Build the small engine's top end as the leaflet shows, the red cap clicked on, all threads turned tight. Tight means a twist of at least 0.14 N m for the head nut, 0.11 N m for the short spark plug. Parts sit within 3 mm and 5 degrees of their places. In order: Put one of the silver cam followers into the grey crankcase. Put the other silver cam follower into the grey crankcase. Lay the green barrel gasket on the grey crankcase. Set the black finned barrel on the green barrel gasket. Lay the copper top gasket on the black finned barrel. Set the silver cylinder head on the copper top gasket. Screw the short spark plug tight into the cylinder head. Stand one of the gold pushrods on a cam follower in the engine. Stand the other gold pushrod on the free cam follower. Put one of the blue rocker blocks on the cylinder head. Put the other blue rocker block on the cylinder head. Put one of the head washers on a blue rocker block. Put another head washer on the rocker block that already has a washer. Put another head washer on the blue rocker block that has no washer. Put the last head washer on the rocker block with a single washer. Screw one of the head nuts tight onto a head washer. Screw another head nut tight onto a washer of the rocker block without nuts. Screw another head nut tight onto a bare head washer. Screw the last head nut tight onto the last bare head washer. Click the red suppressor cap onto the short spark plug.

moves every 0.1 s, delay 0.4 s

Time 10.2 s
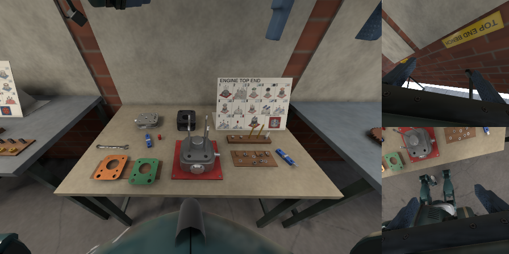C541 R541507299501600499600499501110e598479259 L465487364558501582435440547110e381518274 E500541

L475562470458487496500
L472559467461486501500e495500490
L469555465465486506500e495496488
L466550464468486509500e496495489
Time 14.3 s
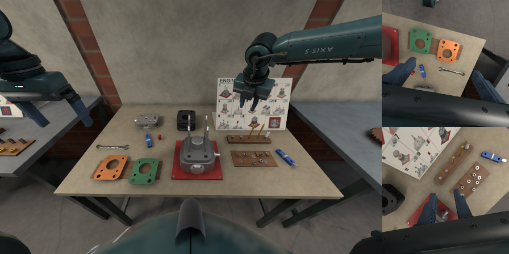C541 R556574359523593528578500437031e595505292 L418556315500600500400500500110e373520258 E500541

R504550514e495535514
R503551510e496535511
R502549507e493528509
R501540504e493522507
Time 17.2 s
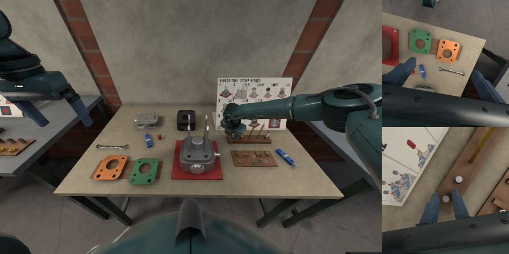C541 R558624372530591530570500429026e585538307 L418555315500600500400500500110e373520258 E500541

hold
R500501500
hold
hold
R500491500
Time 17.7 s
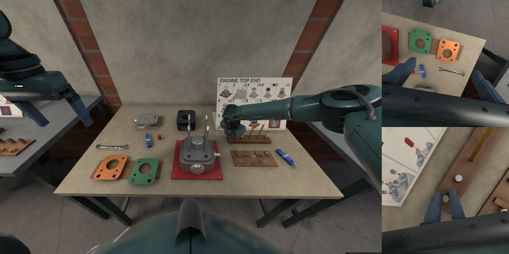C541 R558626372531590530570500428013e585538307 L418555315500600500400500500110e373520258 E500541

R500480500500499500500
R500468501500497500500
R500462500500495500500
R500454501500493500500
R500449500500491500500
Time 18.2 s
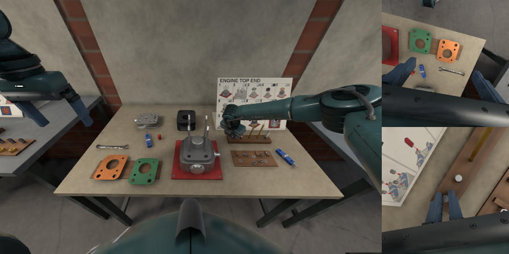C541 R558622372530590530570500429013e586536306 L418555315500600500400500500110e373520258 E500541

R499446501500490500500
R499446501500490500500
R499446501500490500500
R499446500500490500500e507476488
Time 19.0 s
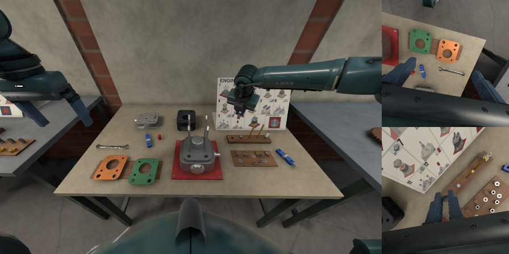C541 R557583372522590537585500447013e595516297 L418555315500600500400500500110e373520258 E500541

R488459488500491500500
R479471479500492500500
R471485470500491500500
R465494463500490500500
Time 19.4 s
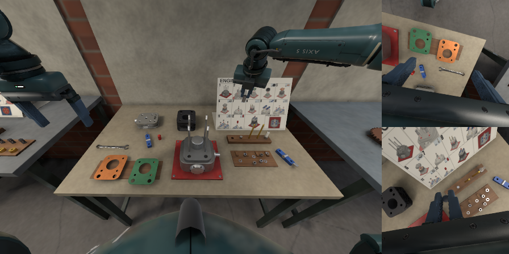C541 R557560372517591539592500460013e597508293 L418556315500600500400500500110e373520258 E500541

R463499460500490500500e500490493
R462500460500490500500e497489494
R462501460500490500500e494490497
R462501460499490500500e492491499
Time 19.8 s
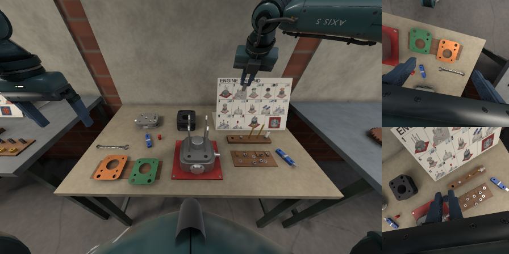C541 R547549362511590541596500473013e598503289 L418556315500600500400500500110e373520258 E500541

R463502461499490501500e490491500
R466507463500491501500
R473519471500494500500
R482533481500497500500
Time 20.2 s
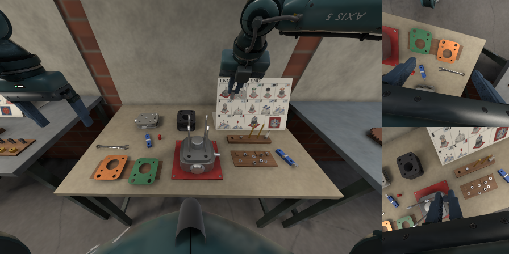C541 R531549344505590543599500488013e595499288 L418555315500600500400500500110e373520258 E500541

R491545491
R497551497e494516514
R499554500e494518515
R500554501500499500500e493521516
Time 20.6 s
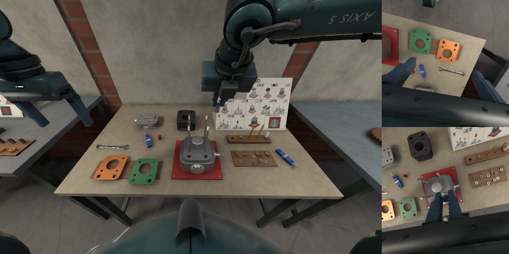C541 R518555330501590543600500499013e590498290 L418555315500600500400500500110e373520258 E500541

R500554501e492523517
R500552500e491524516
R500543500
R500530500
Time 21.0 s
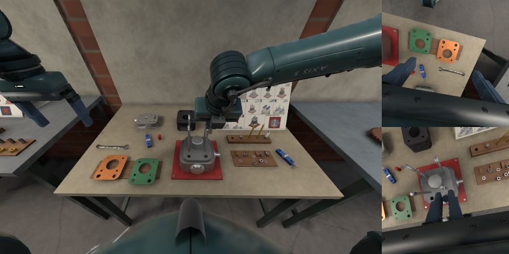C541 R517580329500590543600500499013e588506297 L418555315500600500400500500110e373520258 E500541

R500515500
hold
hold
hold
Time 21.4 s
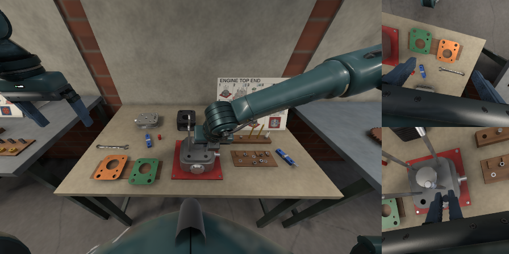C541 R517597329500590543600500500013e584515302 L418555315500600500400500499110e373520258 E500541

hold
R498505499
R496510498
R497511498
R499508500
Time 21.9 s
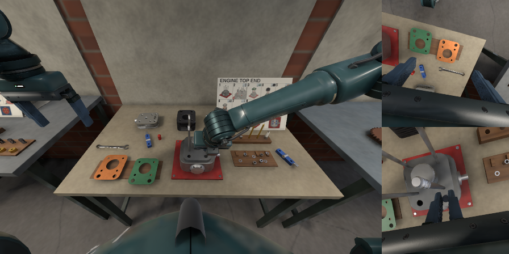C541 R517599328500590543600500500013e584515303 L418555315500600500400500500110e373520258 E500541

R500506500
R500506500
hold
hold
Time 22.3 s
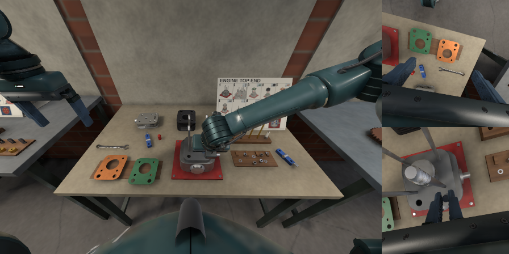C541 R516603328500590543600500500013e582518304 L418555315500600500400500500110e373520258 E500541

R500500500
hold
hold
R500503500500500499500
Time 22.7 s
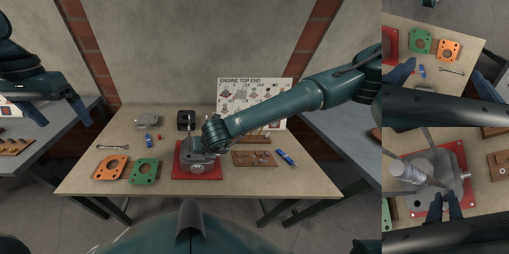C541 R516605328500590543600500500013e582519305 L418555315500600500400500500110e373520258 E500541

R500506499
R500507499
R500506500501500500510
R500504500
R500502500500500500500
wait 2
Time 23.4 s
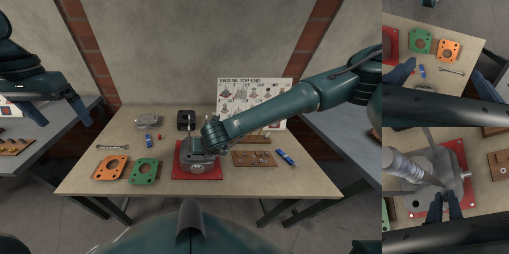C541 R516607328500590543600500500014e581520306 L418555315500600500400500500110e373520258 E500541

hold
hold
hold
hold
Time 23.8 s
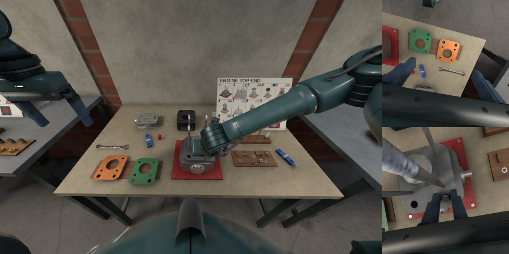C541 R516608328501590543600500500023e581521306 L418555315500600500400500500110e373520258 E500541

R500486497
R500473493
R500465487
R499464484e504475489
R500466489500504500500e502476489
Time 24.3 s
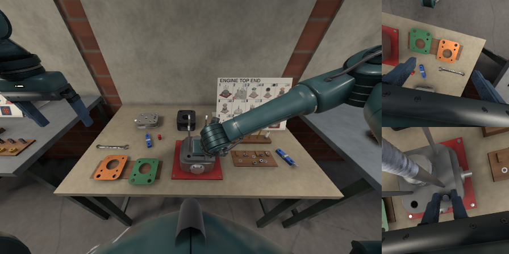C541 R516604327500590543600500500023e581519305 L418555315500600500400500500110e373520258 E500541

R501467495500507500500e501480490
R501461498499511500500e500479489
R502452500499515500500e499475487
R503449501500516500500e499475485
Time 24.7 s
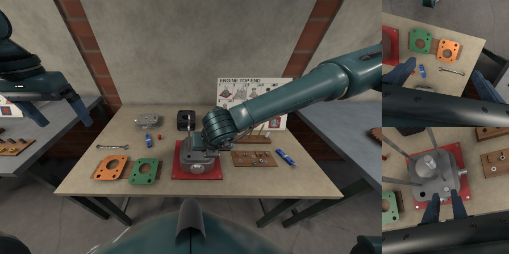C541 R516591322501590544600500498023e583510301 L418555315500600500400500500110e373520258 E500541

R507451504500516500500e501479485
R515462512499515500500e507487488
R525474521500514500500
R533487530500515500500
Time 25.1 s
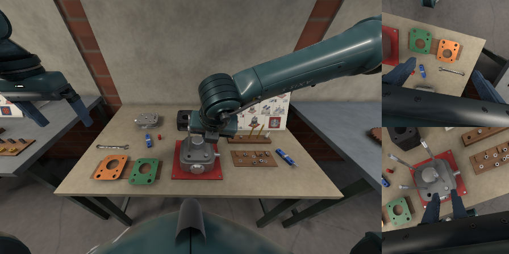C541 R517572322510590542598500478023e583500295 L418555315500600500400500500110e373520258 E500541

R539496535500516500503
R541500536500517500500
R541501536500517500500
R540500536500516500500e507506500
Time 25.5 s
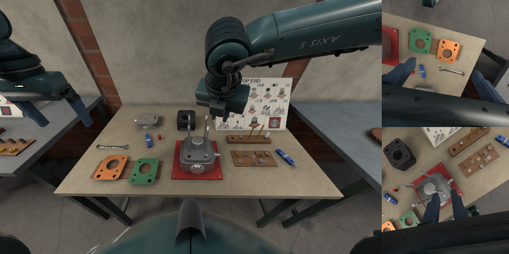C541 R526559330518590539590500457023e588497291 L418555315500600500400500500110e373520258 E500541

R540500536500516499500
R540500535501516499500
R540501535501516500500
R540502535500516500500
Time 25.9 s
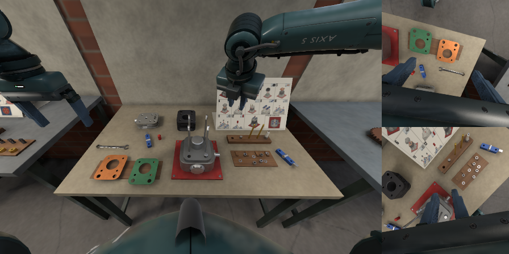C541 R545559348528591531575500434026e593501291 L418555315500600500400500500110e373520258 E500541

R538505533500515500500
R530515527501512500500
R521527520501508500500
R511540512
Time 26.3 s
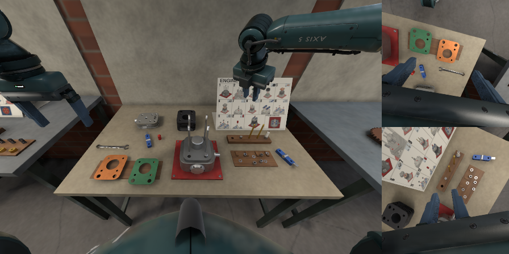C541 R562560363535591524557499418026e593505293 L418555315500600500400500500110e373520258 E500541

R505549505
R501553501e501518507
R500553500
R499553500
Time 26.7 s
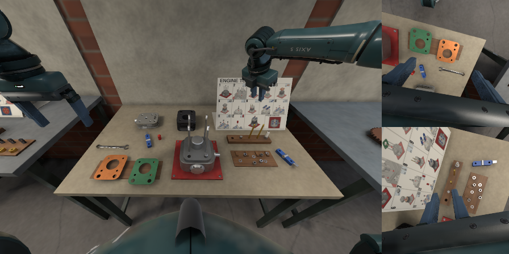C541 R570573370537591521549500413026e592512298 L418555315500600500400500500110e373520258 E500541

R500554500
R500553500500500499500
R500551500
R499541500
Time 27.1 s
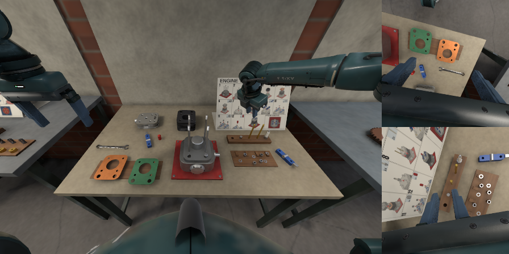C541 R570593370537591521549500413026e592521301 L418556315500600500400500500110e373520258 E500541

R500529500
R500515500
hold
hold
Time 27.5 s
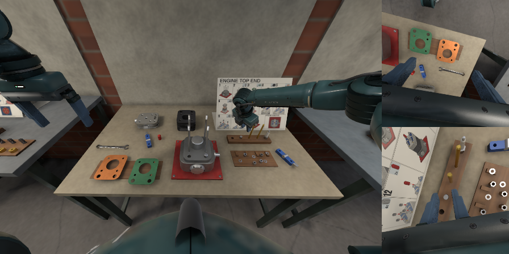C541 R570616370538590521549499413026e590532304 L418556315500600500400500500110e373520258 E500541

hold
R498506502500499501500
R496513504
R497514503
R499511501
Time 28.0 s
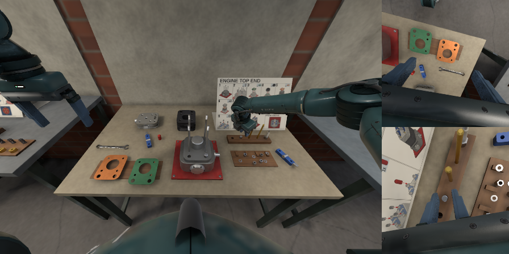C541 R570618370537590521549500413026e589534305 L418556315500600500400500500110e373520258 E500541

R500510500
R500509500
R500505500
hold
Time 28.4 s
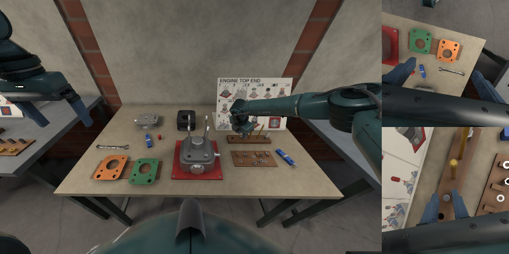C541 R569624371536591521550500413026e587538306 L418556315500600500400500500110e373520258 E500541

hold
R500500500500500500475
hold
hold
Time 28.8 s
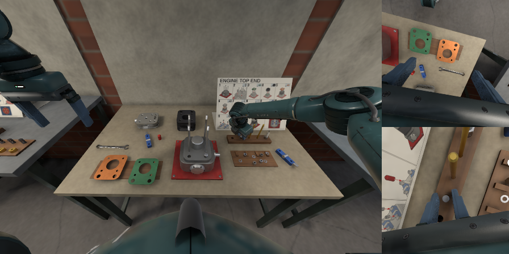C541 R569626371536591521550500413026e587539306 L418556315500600500400500500110e373520258 E500541

hold
hold
hold
hold
hold
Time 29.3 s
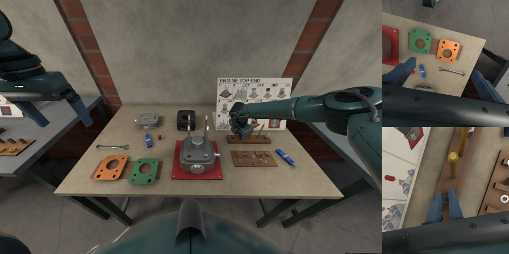C541 R569626371536591521550500413013e587539306 L418556315500600500400500500110e373520258 E500541

R500490500
R500479500
R500469500
R500463500
R500454500
R499449499
R500446499
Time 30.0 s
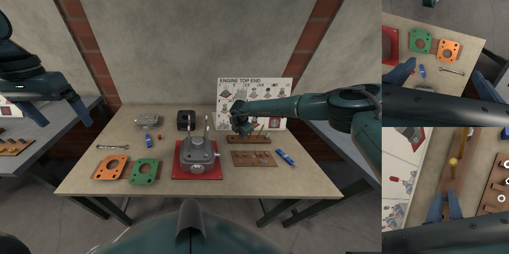C541 R569620371536591521550500413013e589535305 L418556315500600500400500500110e373520258 E500541

R500446500
R499446500
R498446499
R495446496
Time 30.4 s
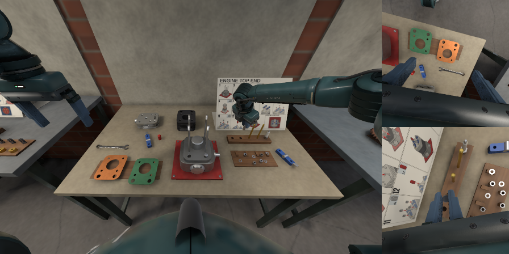C541 R569600371536591521550500413013e592524302 L418556315500600500400500500110e373520258 E500541

R490448493
R483451489500499500500
R476456485500497500500
R468463481500489500500e494478491
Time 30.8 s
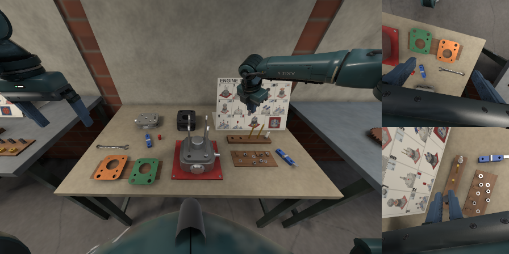C541 R568574371537591521550500413013e592514299 L418556315500600500400500500110e373520258 E500541

R461471477500480500500e497480490
R457481474500476500500e499485491
R455488473500476500500
R453495473499477500500
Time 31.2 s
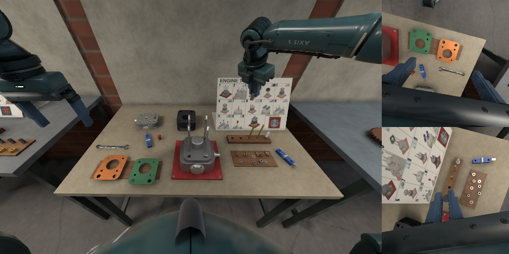C541 R560557366536591523553500415013e590505295 L418556315500600500400500500110e373520258 E500541

R452498473499477500500
R452501472500476500500
R452503471500476500500
R453508472500476500500e488496503
